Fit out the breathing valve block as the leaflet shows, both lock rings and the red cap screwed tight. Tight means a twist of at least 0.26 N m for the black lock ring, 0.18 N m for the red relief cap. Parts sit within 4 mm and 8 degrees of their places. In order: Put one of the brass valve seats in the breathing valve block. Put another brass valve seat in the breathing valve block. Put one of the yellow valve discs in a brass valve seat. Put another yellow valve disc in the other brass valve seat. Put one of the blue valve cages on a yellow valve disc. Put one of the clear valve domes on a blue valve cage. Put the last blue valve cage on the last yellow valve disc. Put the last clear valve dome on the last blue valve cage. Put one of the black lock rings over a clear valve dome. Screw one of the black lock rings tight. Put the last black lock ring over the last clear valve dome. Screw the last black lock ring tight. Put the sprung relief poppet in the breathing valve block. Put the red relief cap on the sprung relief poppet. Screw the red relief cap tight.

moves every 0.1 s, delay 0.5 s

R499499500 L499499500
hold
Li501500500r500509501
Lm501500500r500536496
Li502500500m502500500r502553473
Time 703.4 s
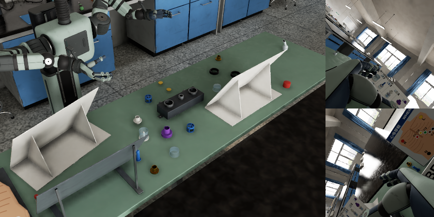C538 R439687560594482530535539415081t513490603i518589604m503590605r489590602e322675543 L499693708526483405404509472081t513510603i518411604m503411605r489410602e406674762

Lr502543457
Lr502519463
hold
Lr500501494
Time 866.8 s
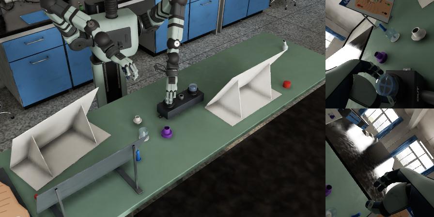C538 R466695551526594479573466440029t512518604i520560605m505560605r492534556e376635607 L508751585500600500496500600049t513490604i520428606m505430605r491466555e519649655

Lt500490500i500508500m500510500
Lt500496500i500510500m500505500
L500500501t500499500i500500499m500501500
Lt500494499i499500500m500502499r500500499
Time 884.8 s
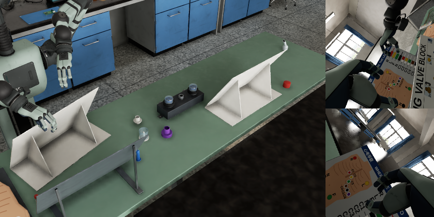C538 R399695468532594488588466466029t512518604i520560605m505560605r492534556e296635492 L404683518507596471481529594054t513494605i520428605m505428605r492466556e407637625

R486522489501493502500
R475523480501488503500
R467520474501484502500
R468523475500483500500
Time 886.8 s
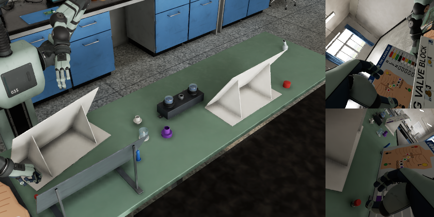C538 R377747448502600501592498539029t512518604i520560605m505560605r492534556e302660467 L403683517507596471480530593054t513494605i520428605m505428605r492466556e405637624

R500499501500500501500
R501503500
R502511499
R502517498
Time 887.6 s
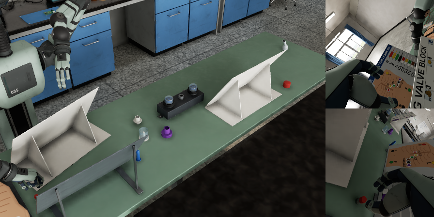C538 R377753448499600500591500541029t512518604i520560605m505560605r492534556e306663466 L403683517507596471480530593054t513494605i520428605m505428605r492466556e405637624

R500510501t500504500i500494500m500494500
R500505501t500504500i500494500m500494500
Rt500504500i500494500m500494500
Rt500504500i500494500m500494500
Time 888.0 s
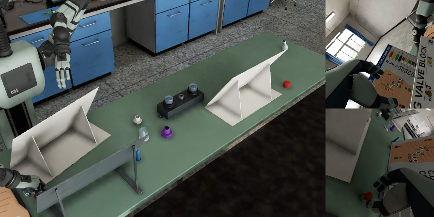C538 R378760447499600500591500541026t512520604i520558605m505558606r492534556e309668464 L403683517507596471480529594054t513494605i520428605m505428605r492466556e405637624

Rt500499500i500494500m500494500
Rt500504499i499498499m500498499
R499500501t501511497i499497498m500497497r500500498
Rt502517495i498496498m500496497
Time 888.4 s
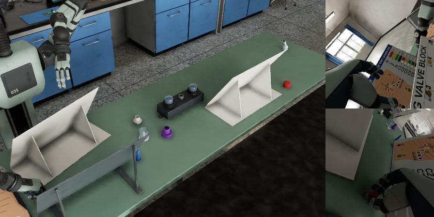C538 R378764447500600500591500541013t513525604i520550606m505551606r492534556e310671463 L403683517507596471480530594054t513494605i520428605m505428605r492466556e405637624

Ri498494497m500495497r500500497
Ri498492497m499493497
R500495501r500500498 L506500507500499500500e507506503
R500487501r500500498 L516500516500498500500e517516512
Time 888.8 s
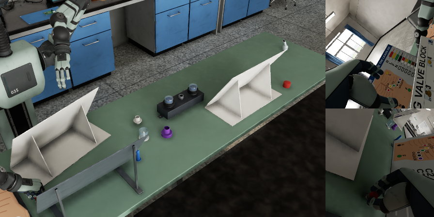C538 R378764447500600500591500541010t512524605i520547606m505547606r492534556e310671463 L403683517507596471480530593054t513494605i520428605m505428605r492466556e405637624

R500478501500501499500r500500498 L527500526500497500500e523525519
R500468502502504496500e481488501 L536500534500495500500e526532524
R500462502504506491500t501514495r500500498 L539500537501494500500e524536524
R499461501505508487500 L539499537501493500500e519535521
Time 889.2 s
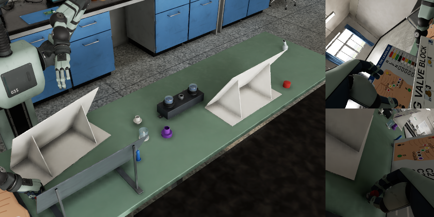C538 R378764447500600500591500541008t513527604i520548605m505548605r492534552e310671463 L403683517507596471480529593054t513494605i520428605m505428605r492466556e405637624

R500461501505509485500 L539498536501492500500e515533518
R501459502504510485500r500501498 L539498536501492500500e512531516
R504455503503512488500 L540497536501491500500e506525516
R507450505502514493500 L540496537500491500500
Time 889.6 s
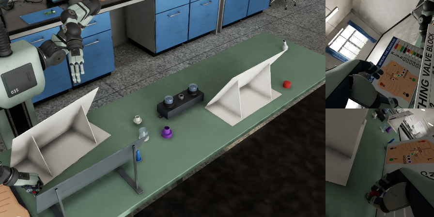C538 R379751447507600503593493536008t513527604i520548605m505547605r492534550e302665464 L419683531508596472474529592054t513494605i520428605m505428605r492466556e417652635

R511448507501516496500 L539496537500491499500
R515448509500517498500t500513496r500501500 L539496537500490499500
R519451511500517500500 L539497537499490500500
R525455513500518501500 L539497536499490500500
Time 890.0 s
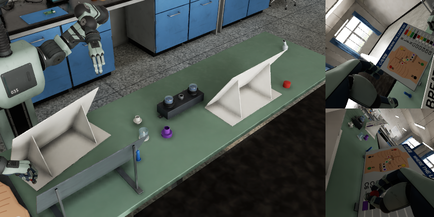C538 R380735448526596506594473523008t513527604i520548606m505547605r492534548e290663464 L434683544511596474464528589054t513494605i520428605m505428605r492466556e421663642

R534465514499518500500 L539497536500490499500
R542478515499518498500 L538497536500491499500
R539495512499515497500 L538497536499491499500
R528509506499511497500 L538498535499491499500
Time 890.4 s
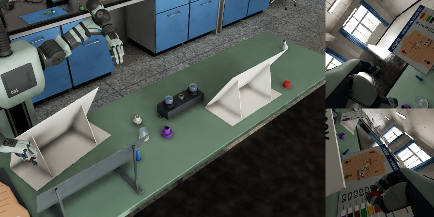C538 R386712451533595500595467499008t512527604i520548605m505547605r492535547e283654471 L452681560515596475452529583054t513494605i520428605m505428605r492466556e421671648

R514512502499506498500 L538499534499491498500
R503506500 L536498534499491498500
L536500535499492498500
L537502535499492498500
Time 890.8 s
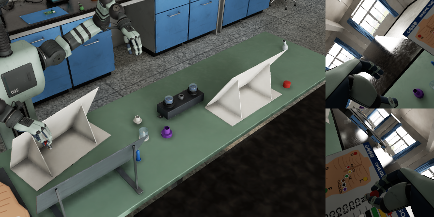C538 R402700457532594491591466474008t512527604i520547605m505547605r492536547e295642481 L470680577519595476441530575054t513494605i520428605m505428605r492466556e420676652

L537507535500493499500
L537511534500494500500
L530516527500495500500
L517520516501496499500
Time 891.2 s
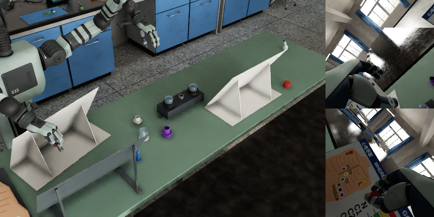C538 R408704457533593487588464467008t512527604i520547605m505547605r492536547e305641483 L488680592523594477432533566054t513494605i520428605m505428605r492466556e420677653

L506517508
L501507503
hold
hold
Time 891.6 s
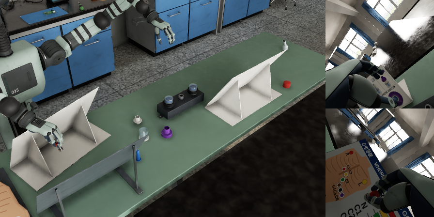C538 R408704458533593487588464468008t512527604i520547605m505547605r492536547e305641483 L505684608526594478426534558054t513494605i520428605m505428605r492466556e421675651

hold
L498499499
hold
R498499499500501500500
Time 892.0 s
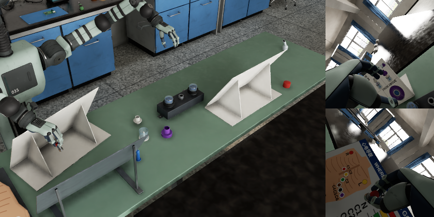C538 R408704458533593487588464468008t512527604i520547605m505547605r492536547e305641483 L509690611527594480425534557054t513494605i520428605m505428605r492466556e421678652

hold
R498500499
hold
hold
R498499500
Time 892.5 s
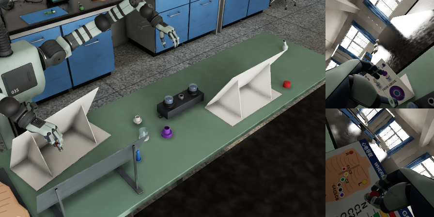C538 R408704457533593487588464467008t512527604i520547605m505547605r492536547e305641483 L509690611527594480425534557054t513494605i520428605m505428605r492466556e421678652

B500501500
B500505498
B499509497
B498513496
L499500502 B498518494
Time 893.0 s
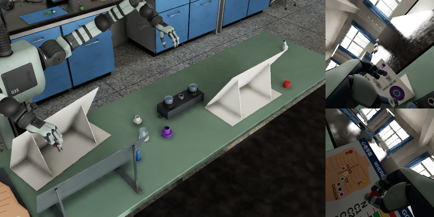C538 R408704457533593487587465467008t512527604i520547605m505547605r492536547e305641483 L509690611527594480425534557054t513494605i520428605m505428605r492466556e421678652

B498522493
B498524492
B498528491
B497532490
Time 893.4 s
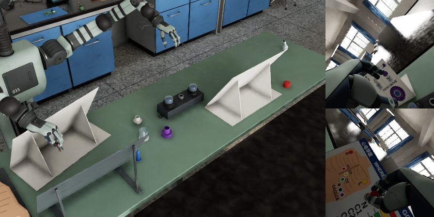C538 R408704458533594487587465466008t512527604i520547605m505547605r492536547e305641485 L511690611527594480425534557054t513494605i520428605m505428605r492466556e423678653

B497535488
B496538487
B496541487
B496544486
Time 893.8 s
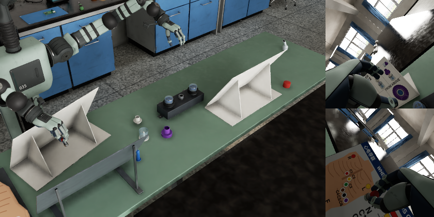C538 R412704464533593486586464464008t512527604i520547605m505547605r492536547e309641492 L517690615527594479427534559054t513494605i520428605m505428605r492466556e430678658

B496546484
B496550483
B496552483
B495554483
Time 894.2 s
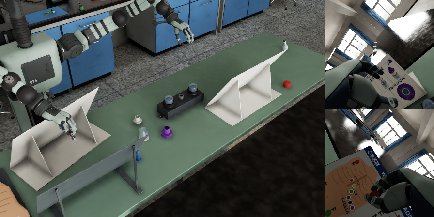C538 R417704474532593485585465461008t512527604i520547605m505547605r492536547e315641505 L528690620526594478429534562054t513494605i520428605m505428605r492466556e442678666

B495556482
B495558481
Rt502514495r500501499 B495559480
B495561480
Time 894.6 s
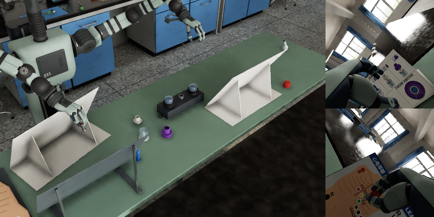C538 R425704485531593483583464457008t512527604i520547605m505547605r492536547e325641521 L543690626525594477432534565054t513494605i520428605m505428605r492466556e459678676

B495563479
B495564479
B495564479
B495564479
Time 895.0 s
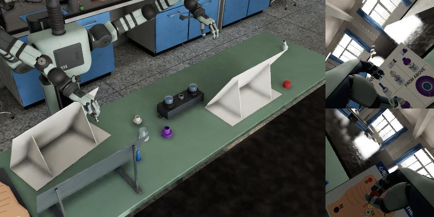C538 R435704499530593482580464452008t512527604i520547605m505547605r492536547e337641540 L562690633523594475436534569054t513494605i520428605m505428605r492466556e480678687

B494564479
B494565479
B495564479
B495564479
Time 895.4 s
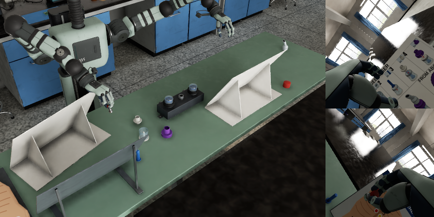C538 R448704514529593480577465447008t512527604i520547605m505547605r492537546e352641561 L582690639522594474441534573054t513494605i520428605m505428605r492466556e504678698

B495564479
B495563479
B495561480
B495559480
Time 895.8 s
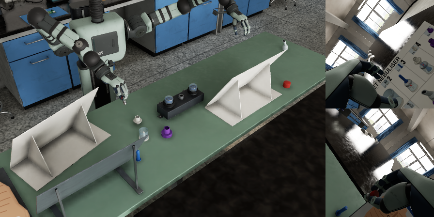C538 R463704529528593477573464442008t512527604i520547605m505547605r492537546e373641586 L606690644520594472446534577054t513494605i520428605m505428605r492466556e536678710

B495559480
B495557481
B495555482
B495553483
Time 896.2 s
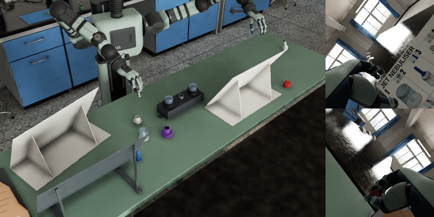C538 R475704540526594476570465437008t512527604i520547605m505547605r492537546e387641600 L625690647518594471451534580054t513494605i520428605m505428605r492466556e555678716

B496550484
B496547484
B496545485
B496542486
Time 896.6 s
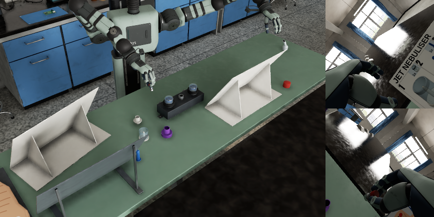C538 R490704552524593474565465433008t512527604i520547605m505547605r492537546e408641619 L647690649516594470456534583054t513494605i520428605m505428605r492466556e585678723

B497539487
B497536488
B497532490
B497529491
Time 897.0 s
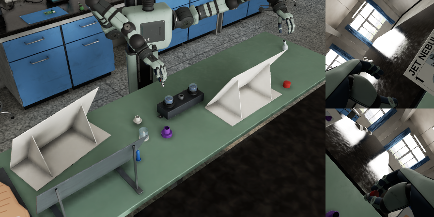C538 R501704559523594473562465430008t512527604i520547605m505547605r492537546e419641629 L661690649515594469460534585054t513494605i520428605m505428605r492466556e600678725

B497526492
B498522493
B499517494
B499514495
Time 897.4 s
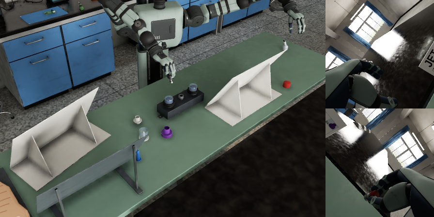C538 R511704566522594472559465428008t512527604i520547605m505547605r492537546e435641640 L676690649513594469463534587054t513494605i520428605m505428605r492466556e620678728

B499511496
B499507498
hold
hold
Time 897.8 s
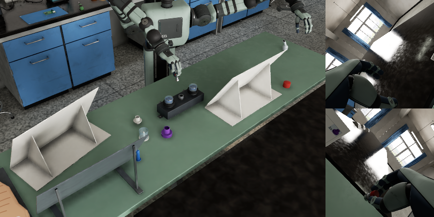C538 R517704570522593472558464426008t512527604i520547605m505547605r492537546e441641645 L683690649513594468465534587054t513494605i520428605m505428605r492466556e628678729

hold
hold
Rt501513496i499492497
hold
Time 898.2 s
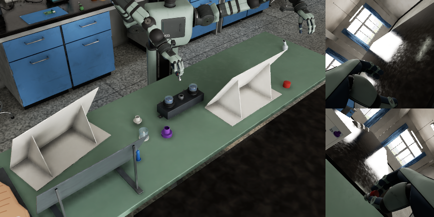C538 R519704571521594472557465426008t512527604i520547605m505547605r492537546e445641647 L686690648513594468466534588054t513494605i520428605m505428605r492466556e633678729

hold
hold
hold
R501509510501499501500 L497513500501501500500
